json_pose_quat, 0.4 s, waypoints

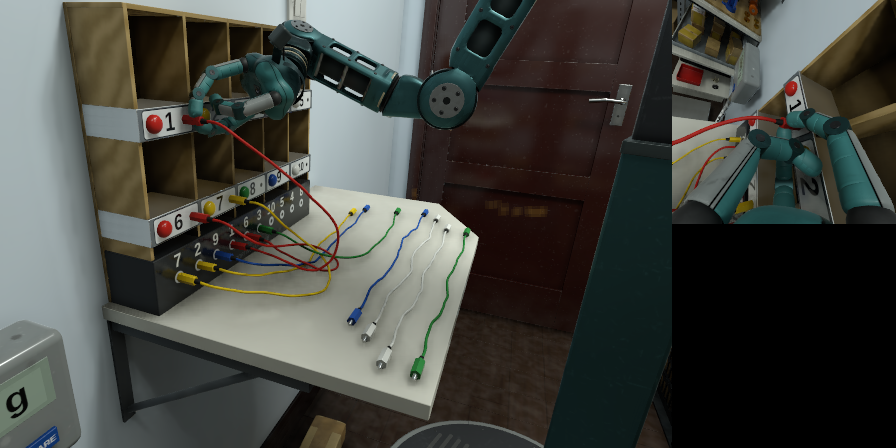R 385 393 267, 13 91 -38, 98 -6 19, 19, tips 0 30 105, 11 6 150, -10 6 150. Base. Camera -151 751 353, 60 -72 -35, -76 -65 4
{"arm": {"position": [0.385, 0.393, 0.267], "rotation": [0.320, -0.570, -0.605, -0.454], "gripper": 0.019, "thumb": [0.000, 0.030, 0.105], "index": [0.011, 0.006, 0.150], "middle": [-0.010, 0.006, 0.150]}, "base": [0.000, 0.000, 0.000]}

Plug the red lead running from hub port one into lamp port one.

{"arm": {"position": [0.385, 0.393, 0.266], "rotation": [0.320, -0.571, -0.605, -0.454], "gripper": 0.033, "thumb": [0.000, 0.030, 0.106], "index": [0.021, 0.012, 0.148], "middle": [-0.020, 0.012, 0.148]}}
